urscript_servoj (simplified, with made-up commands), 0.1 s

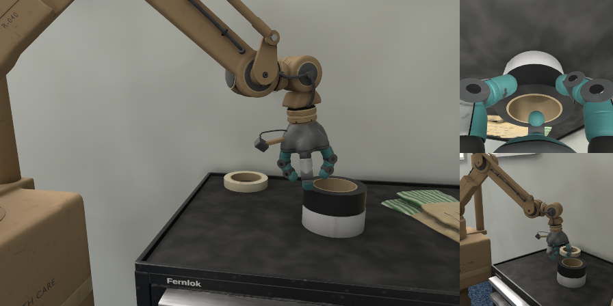R joints -30 46 128 0 81 -59, 598 333 123, 13 8 -99, 0 100 8, 54, tips 0 -36 119, 31 18 119, -36 21 120. Torso joints 291. Camera 567 -417 350, -18 96 -24, 98 18 0
servoj([-0.5301, 0.7986, 2.2388, 0.0007, 1.4161, -1.0347])
rq_move(151)
set_thumb([0.000, -0.036, 0.119])
set_index([0.031, 0.018, 0.119])
set_middle([-0.036, 0.021, 0.120])
set_torso([0.291])

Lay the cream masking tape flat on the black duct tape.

servoj([-0.5821, 0.7741, 2.2496, -0.0107, 1.4083, -0.9819])
rq_move(153)
set_index([0.031, 0.018, 0.120])
set_middle([-0.033, 0.019, 0.120])
